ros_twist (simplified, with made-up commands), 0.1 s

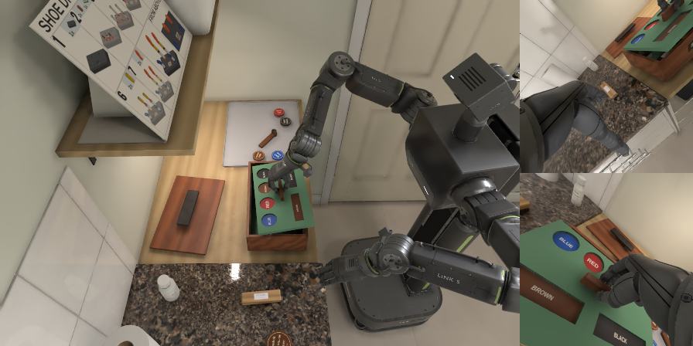R 571 -53 142, -10 12 -99, 99 -9 -11, 7, tips 12 29 104, 21 48 106, 6 49 105, -9 36 47, -19 36 43. L 469 285 190, 0 0 -100, -97 25 0, 81, tips 13 10 103, 18 -89 104, 3 -90 105, -11 -90 102, -24 -88 86. Base. Camera 705 624 1088, -6 -62 -78, -99 14 -3

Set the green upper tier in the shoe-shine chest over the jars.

right_twist: {linear: {x: 0.042, y: -0.011, z: -0.012}, angular: {x: 0.01, y: -0.04, z: 0.00}}
right_gripper: {position: 0.000}
right_thumb: {thumb_x: 0.000, thumb_y: 0.000, thumb_z: 0.000}
right_index: {index_x: 0.000, index_y: 0.000, index_z: 0.000}
right_middle: {middle_x: 0.000, middle_y: 0.000, middle_z: 0.000}
right_ring: {ring_x: 0.000, ring_y: 0.000, ring_z: 0.000}
right_little: {little_x: 0.000, little_y: 0.000, little_z: 0.000}
left_twist: {linear: {x: 0.000, y: 0.000, z: 0.000}, angular: {x: 0.00, y: 0.00, z: 0.00}}
left_gripper: {position: 0.081}
left_thumb: {thumb_x: 0.000, thumb_y: 0.000, thumb_z: 0.000}
left_index: {index_x: 0.000, index_y: 0.000, index_z: 0.000}
left_middle: {middle_x: 0.000, middle_y: 0.000, middle_z: 0.000}
left_ring: {ring_x: 0.000, ring_y: 0.000, ring_z: 0.000}
left_little: {little_x: 0.000, little_y: 0.000, little_z: 0.000}
cmd_vel: {linear: {x: 0.000, y: 0.000}, angular: {z: 0.00}}
